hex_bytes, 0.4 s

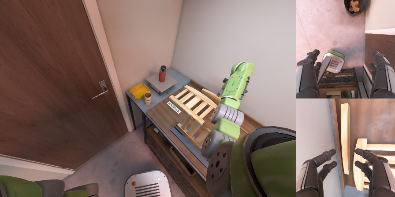R 556 600 522, 22 96 16, -78 27 -57, 48, tips 19 -32 146, 18 32 146, -18 32 146, -18 -32 147. L -636 587 -181, 0 100 0, -52 1 85, 126, tips 18 74 147, 18 -74 147, -18 -74 147, -18 74 147. Base. Camera 748, 0 78 62, 100 0 0

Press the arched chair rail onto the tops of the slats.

7FB7F9A3A8008008009EB8008008008008008008008008008008008007FD7FC7FE800800800000800800800800800800800800800800800800800800800
